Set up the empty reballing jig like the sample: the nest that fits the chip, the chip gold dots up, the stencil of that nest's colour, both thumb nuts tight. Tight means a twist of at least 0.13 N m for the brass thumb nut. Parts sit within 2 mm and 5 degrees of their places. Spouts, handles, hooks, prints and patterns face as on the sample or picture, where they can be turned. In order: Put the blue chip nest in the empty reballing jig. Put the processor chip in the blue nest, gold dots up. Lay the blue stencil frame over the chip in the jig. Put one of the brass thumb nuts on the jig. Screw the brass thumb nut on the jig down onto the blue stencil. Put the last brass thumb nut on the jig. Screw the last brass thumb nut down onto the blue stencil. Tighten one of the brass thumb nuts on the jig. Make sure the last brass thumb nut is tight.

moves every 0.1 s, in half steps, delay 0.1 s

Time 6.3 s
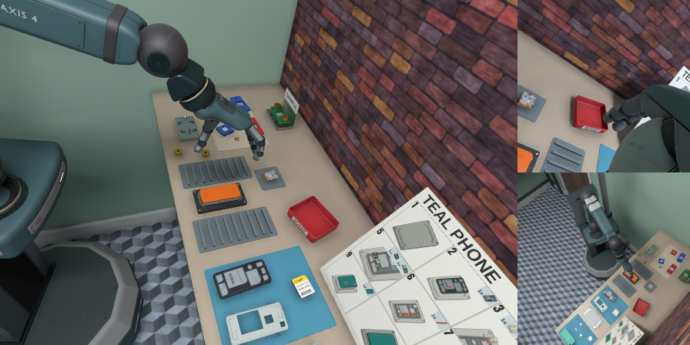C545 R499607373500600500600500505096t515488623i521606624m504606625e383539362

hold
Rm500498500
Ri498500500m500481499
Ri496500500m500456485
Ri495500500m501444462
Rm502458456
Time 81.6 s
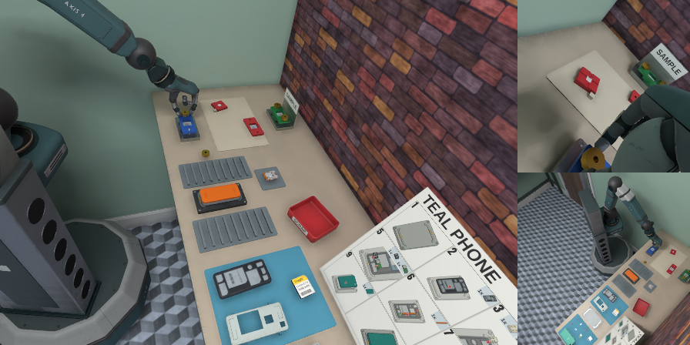C545 R464650457500600500591500542015t515525625i515566626m507545563e378541413

Rt500493499i500510499m500499507
Rt500496500m500499509
Ri500501500
Ri500499500m500500505
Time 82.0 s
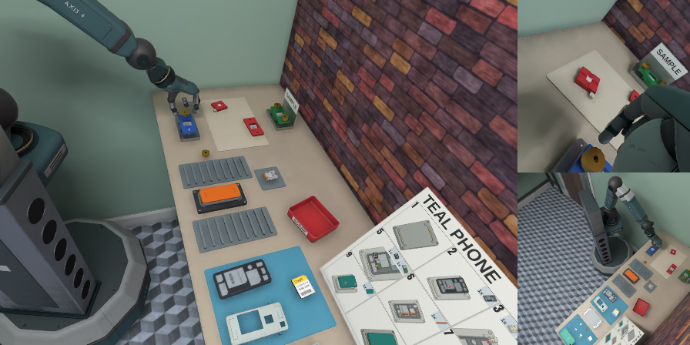C545 R464650457500600500591500542027t515518624i515576625m507543571e378541413

R498498495
R487500473500504500500
R472502454500508500500t500501500
R458502459
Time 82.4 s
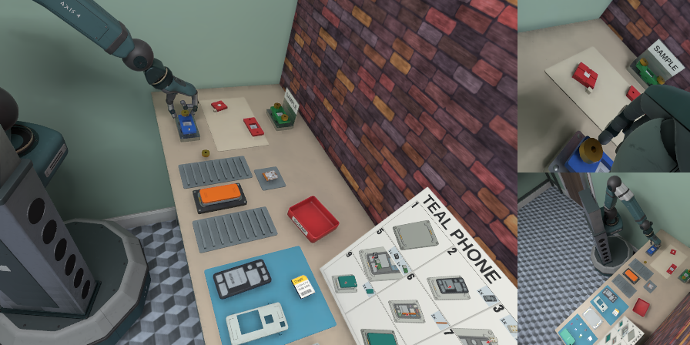C545 R461650452500600500592499539026t515518625i515575625m507543574e374540411

R456502480
R465502511499494502500
R476500537499488502500
R501502550500488500500i501501501
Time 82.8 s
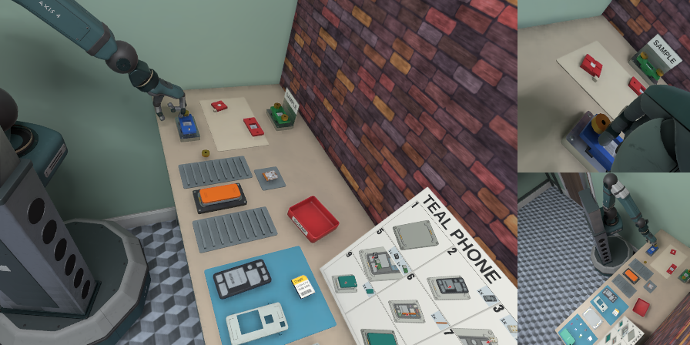C545 R454650453500600500591500542024t515518625i514571625m507543574e369539409

R525502549500492500500i501504501
R540502523500498500500i500508501
R542502492500506500500i499511501
R525500464500512500500i499508501
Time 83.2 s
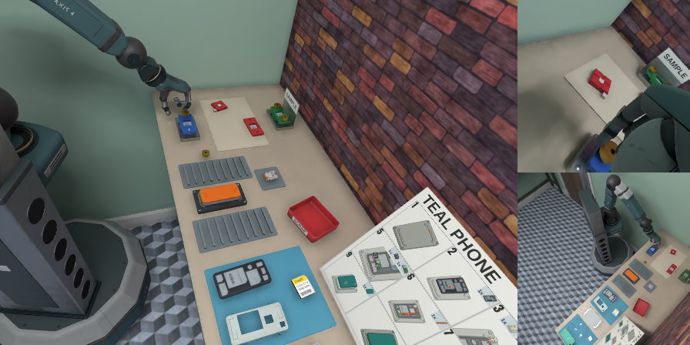C545 R460650458500600500590500543026t515519625i516576626m507543574e375540412

R501500449500512500500i499503500
R476500459
R464500479i500498500
R465500511500494500500i500497500
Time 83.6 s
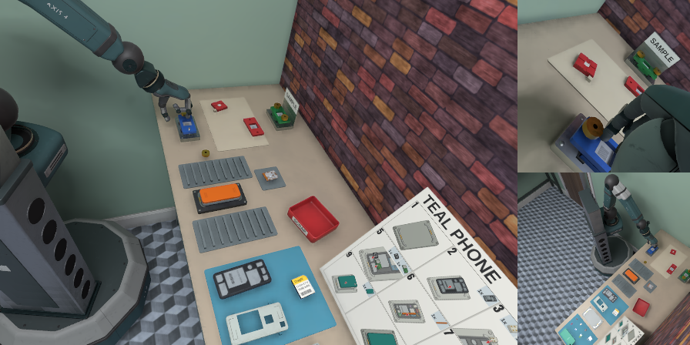C545 R457650450501600500592499539028t515519625i515580626m507543574e370539409

R476500539499488502500i500496500
R500502552499488502500i502498500
R526502551500490500500
R542502524500498500500i501507501
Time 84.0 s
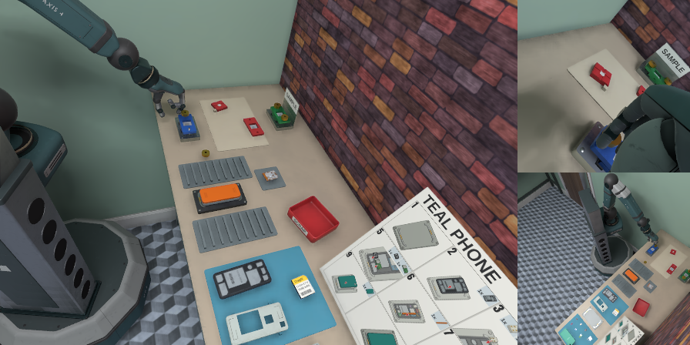C545 R455650458500600500589500545022t515519625i516567625m507543574e372540411

R542502492500506500500i499510501
R523500460500512500500i499507500
R500500442500514500500
R477500452500510500500
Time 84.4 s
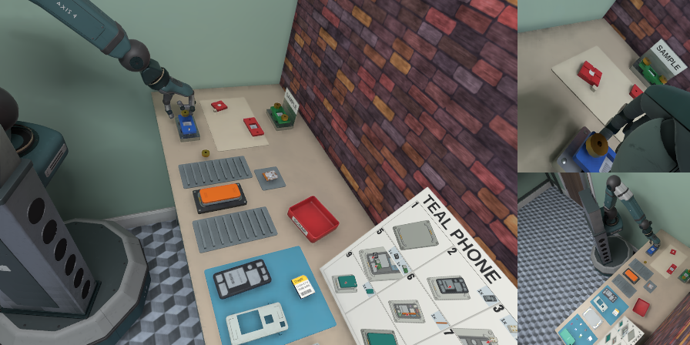C545 R460650452500600500592500539028t515519625i515580626m507543574e373540411

R465500476500502500500i499497500
R468500515500492500500i499497500
R480500548500486500500i500497500
R502502562500486500500
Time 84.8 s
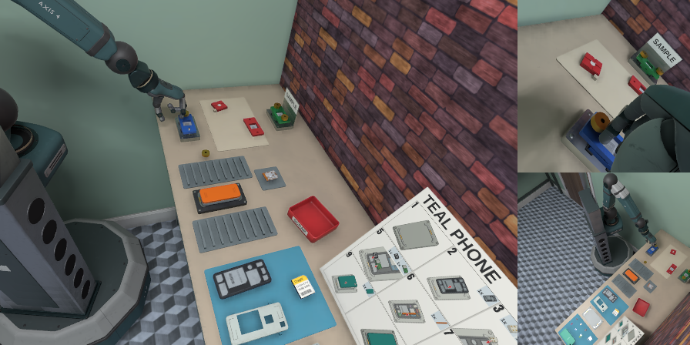C545 R454650453500600500591500542023t515519625i514571625m507543574e369539409

R525502560500488500500
R540502527500498500500i500508501
R538502492500506500500
R525498486500506500500i500501500
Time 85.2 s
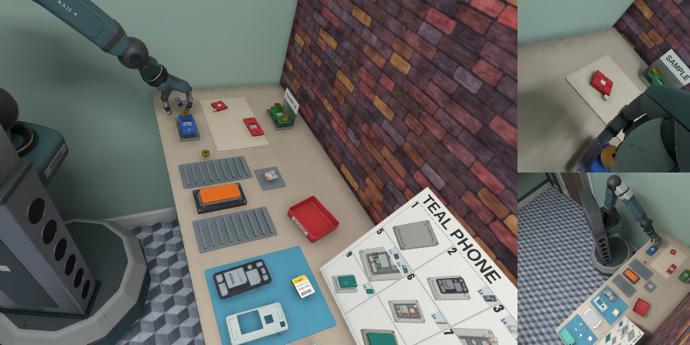C545 R460650458500600500590500544026t515519625i515576625m507543574e376540413

R514500494500504500500i500499500
hold
R501500498
hold
